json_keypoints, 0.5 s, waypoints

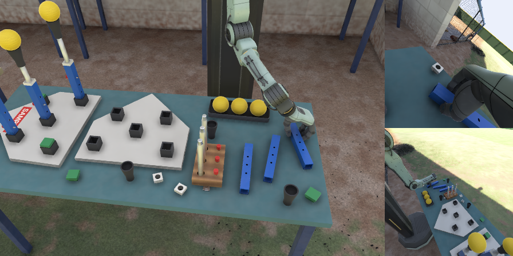R 389 316 24, 0 0 -100, -31 95 0, 26, tips 21 32 149, 27 77 150, 6 77 150, -16 76 145. Base. Camera 1377 113 991, -69 -16 -71, -19 98 -3
{"arm": {"points": [389.2, 316.7, 144.5, 396.0, 294.7, 24.5, 381.8, 338.0, 24.4], "thumb": [20.8, 31.9, 148.7], "index": [26.8, 76.6, 150.1], "middle": [5.5, 76.6, 149.6], "ring": [-15.8, 76.0, 145.0]}, "base": [0.0, 0.0, 0.000]}

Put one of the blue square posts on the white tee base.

{"arm": {"points": [486.9, 217.2, 277.5, 485.1, 227.3, 156.9, 490.5, 257.2, 163.3], "thumb": [24.0, 68.8, 135.1], "index": [26.3, 53.4, 142.0], "middle": [6.0, 66.0, 145.5], "ring": [-16.2, 72.1, 143.5]}}
